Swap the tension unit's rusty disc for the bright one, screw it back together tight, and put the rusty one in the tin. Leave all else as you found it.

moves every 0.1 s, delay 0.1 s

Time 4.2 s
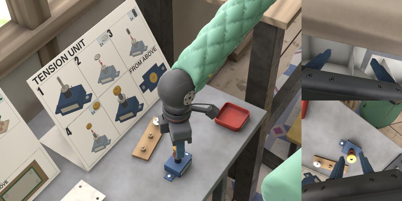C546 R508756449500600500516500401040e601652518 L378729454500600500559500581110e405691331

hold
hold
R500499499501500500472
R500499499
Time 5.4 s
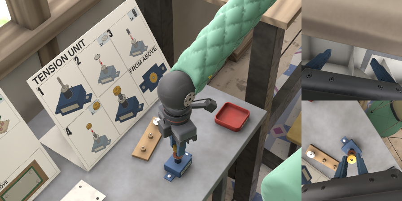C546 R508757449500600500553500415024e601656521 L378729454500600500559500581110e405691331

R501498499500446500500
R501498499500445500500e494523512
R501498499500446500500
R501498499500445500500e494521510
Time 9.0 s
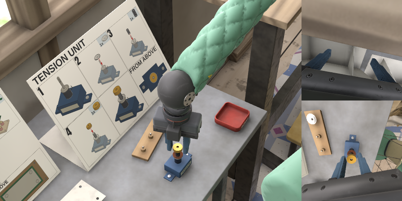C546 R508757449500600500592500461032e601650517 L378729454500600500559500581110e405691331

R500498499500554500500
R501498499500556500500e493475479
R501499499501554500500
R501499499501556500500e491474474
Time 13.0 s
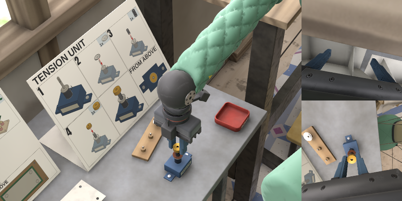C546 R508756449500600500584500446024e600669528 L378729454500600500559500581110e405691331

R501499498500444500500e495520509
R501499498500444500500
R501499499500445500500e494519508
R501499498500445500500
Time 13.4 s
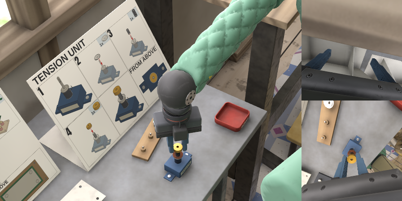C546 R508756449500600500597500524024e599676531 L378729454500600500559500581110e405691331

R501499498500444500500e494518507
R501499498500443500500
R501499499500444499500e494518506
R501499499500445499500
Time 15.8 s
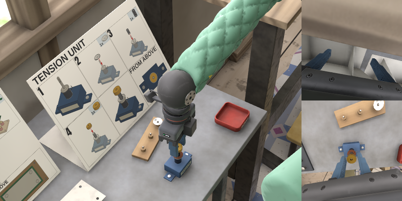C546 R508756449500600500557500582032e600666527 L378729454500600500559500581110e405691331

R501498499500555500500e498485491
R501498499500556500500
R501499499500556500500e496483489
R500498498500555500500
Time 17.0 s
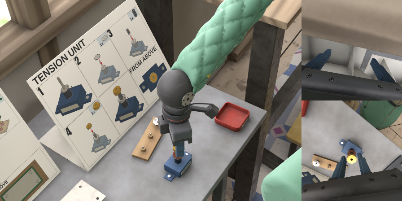C546 R508756449500600499508499400032e601637506 L378729454500600500559500581110e405691331

R500498499501555500500e491481479
R500498499500556500500e493492491
R501498500500556500500e493500500
R501499500500555500500e493503503
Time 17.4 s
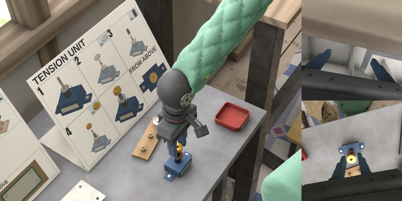C546 R508756448500600500434500425032e600628497 L378729454500600500559500581110e405691331

R501499499500556500500e493503503
R501499499501556500500e493503503
R501498499501551500500e494511511
R501499499500545500500e496524525
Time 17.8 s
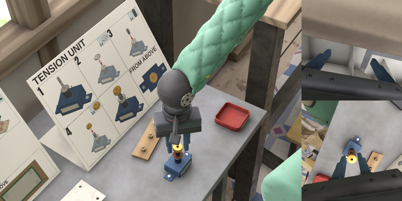C546 R508756449500600500400500497032e600628497 L378729454500600500559500581110e405691331

R501499500500530500500e496526526
R500500500500515500500
R500499499
hold
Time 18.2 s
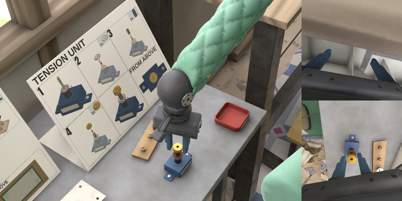C546 R508756449500600500406500533032e600635504 L378729454500600500559500581110e405691331

R501498498500499500480
hold
hold
hold
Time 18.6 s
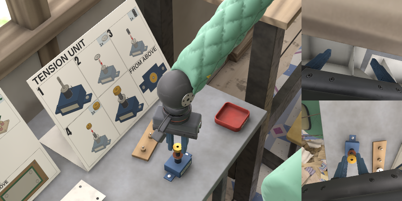C546 R508756449500600500405500532024e600635504 L378729454500600500559500581110e405691331

hold
R501499499500490500500e495523521
R501499500500475500500e496536532
R501499500499460500500
R501499499500450500500e495531525
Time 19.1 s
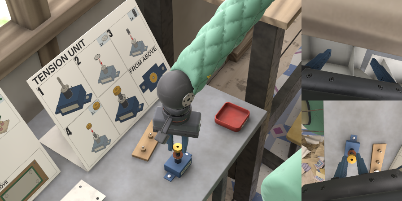C546 R508756449500600500401500517024e601641510 L378729454500600500559500581110e405691331

R501499499500445500500
R500499499500444500500e494529521
R500499499500444500500
R500499499500445501500e495526516
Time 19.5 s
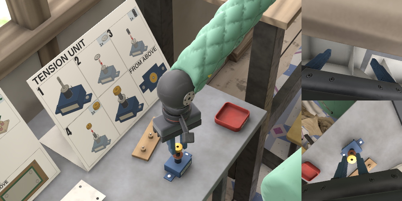C546 R508756449501600500418501443024e601652519 L378729454500600500559500581110e405691331

R500499499500445501500
R500499499500446500500
R500499499500448500500
R500499499500446500500
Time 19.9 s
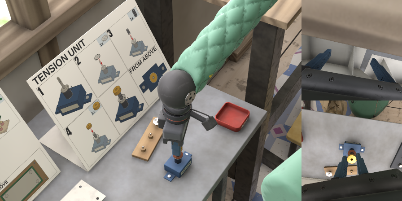C546 R508756449500600500483500402024e601660523 L378729454500600500559500581110e405691331

R500499499500444500500
R500499499500444500500e494521512
R500499498500445500500
R500499498500444500500e493522510
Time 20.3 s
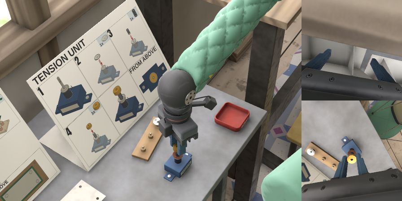C546 R508756449500600501558500419024e601666527 L378729454500600500559500581110e405691331

R500499498500444500500
R500499498500444500500e494521509
R501499498500444500500
R501499498500444500500e494519508
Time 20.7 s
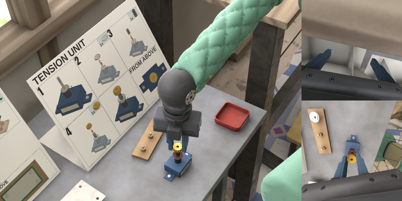C546 R508756449500600501599500486024e600673530 L378729454500600500559500581110e405691331

R501499498500444499500e493519508
R501499498500445499500
R501499498500445499500e494517507
R501499498500444500500
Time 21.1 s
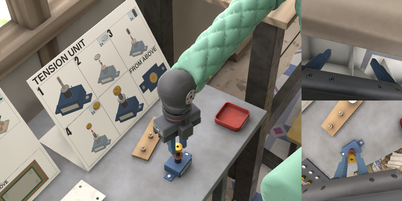C546 R508756449500600500577500563024e599679533 L378729454500600500559500581110e405691331

R501499498500444500500e494517506
R502499498500447499500e495509503
R502499499500451499500e497500500
R502499499500455499500e500481493
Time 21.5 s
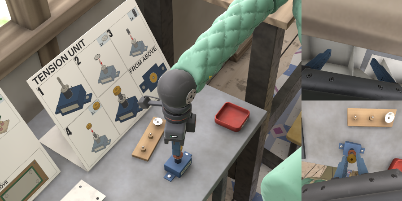C546 R508756449499600500509500600024e598684535 L378729454500600500559500581110e405691331

R502499499501464500500e501470488
R502499499501479500500
Re497493496
R502499499500499499500
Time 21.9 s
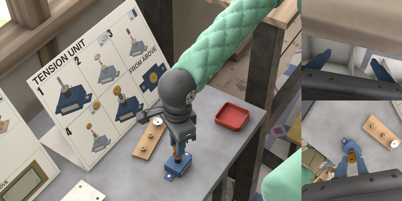C546 R508756449499600500459500591024e600675531 L378729454500600500559500581110e405691331

hold
hold
R502499499500501499510
R502499499500501499507
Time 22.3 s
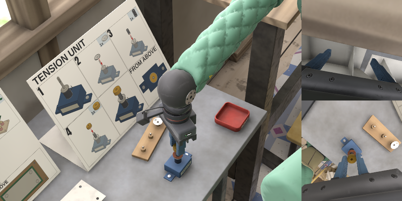C546 R508756449499600500457500590024e600674531 L378729454500600500559500581110e405691331

hold
hold
R500498499500504500500
R500498499500518500500
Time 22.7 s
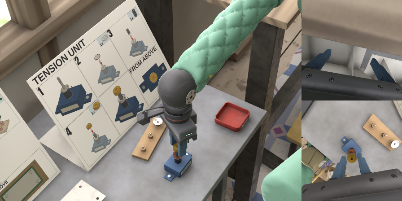C546 R508756449500600500458500591031e600674531 L378729454500600500559500581110e405691331

R500499499500533500500
R500499498500545500500e496490495
R500498498500550500500
R500499499500552500500e497488494
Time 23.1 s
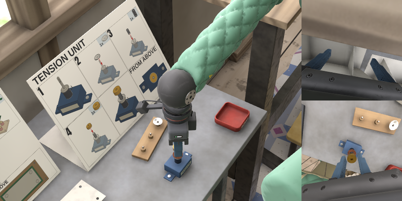C546 R508756449500600500509500600031e600671529 L378729454500600500559500581110e405691331

R500498499500553500500
R501498499500553500500e497487492
R501498499500553500500
R500499499500553500500e496486491
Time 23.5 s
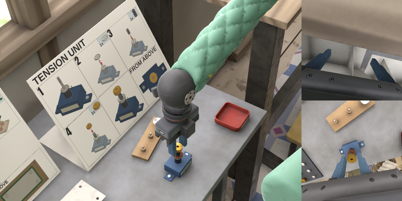C546 R508756449500600500576500565031e601664526 L378729454500600500559500581110e405691331

R500499498500553500500
R501499499500554500500e495484489
R500498499500554500500
R500498499500553500500e495482487
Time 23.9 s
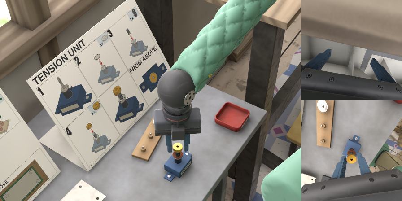C546 R508756449500600500600500493031e601656521 L378729454500600500559500581110e405691331

R500499499500554500500
R501499499500553500500e496481485
R501498499501553500500
R501498498501553500500e493477481
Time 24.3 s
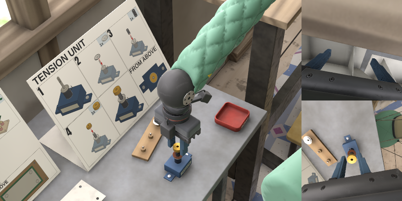C546 R508756449500600500565500424031e601646514 L378729454500600500559500581110e405691331

R500498498500552500500
R500499499500553500500
R500499500500554500500e491475475
R501499499500551500500e493490489
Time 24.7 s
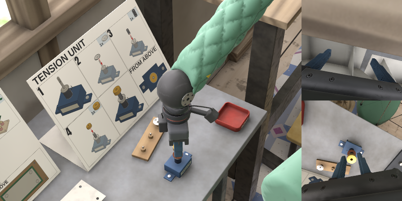C546 R508756449500600500494500400031e600635504 L378729454500600500559500581110e405691331

R501499499500550500500e493496496
R501499500500548500500e493500500
R500498500501548500500e493505505
R501499499501547500500e493506505
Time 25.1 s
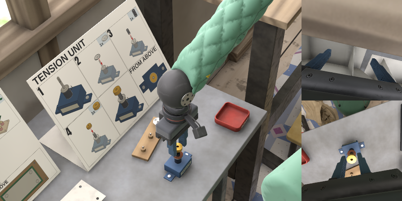C546 R508756449500600500429500429031e600630500 L378729454500600500559500581110e405691331

R501499499500549500500e493504504
R501499499500545500500e494506507
R501499499500541500500e495516516
R500499499500529500500e495519517
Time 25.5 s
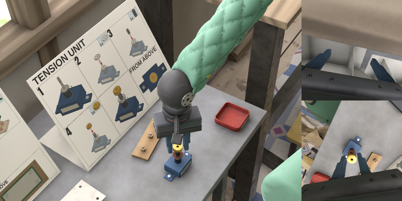C546 R508756449500600500401500490031e600632501 L378729454500600500559500581110e405691331

R500499500500513500500
hold
hold
R501498498500499500481
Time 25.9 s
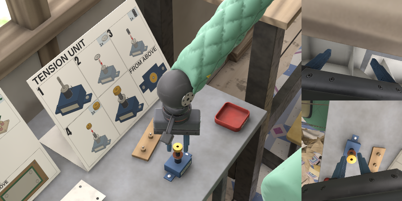C546 R508756449500600500400500509031e601636505 L378729454500600500559500581110e405691331

hold
hold
hold
hold
R501499499500491500500e495521519
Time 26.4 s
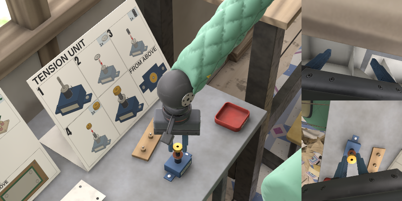C546 R508756449500600500400500508024e601636505 L378729454500600500559500581110e405691331

R501499499500476500500e495546540
R501499499500462500500e495553543
R501499499499452500500
R500499499499448500500e495531522
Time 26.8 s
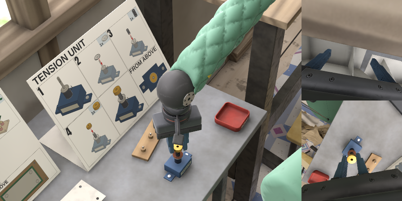C546 R508756449501600500405501469024e601648516 L378729454500600500559500581110e405691331

R500499499500446501500
R500499499500446501500e495526516
R500499499500448500500
R500499499500450500500e495514508
